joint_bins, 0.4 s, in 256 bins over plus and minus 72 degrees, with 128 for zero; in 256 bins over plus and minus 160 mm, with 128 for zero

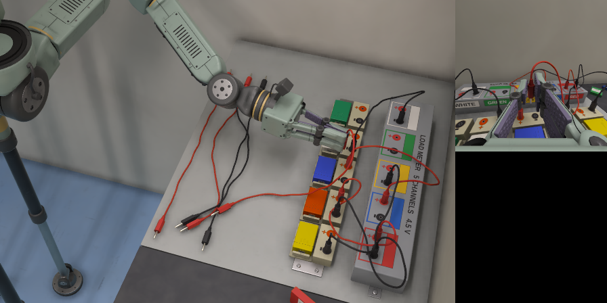R joints -65 99 110 120 35 -30 48, 850 -51 136, 88 -47 -6, -47 -88 4, 12. Torso joints 620. Base. Camera 621 -873 1084, 1 64 -77, 100 -2 -1

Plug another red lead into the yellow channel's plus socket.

150 128 134 108 113 116 133 20 128 128 128 128
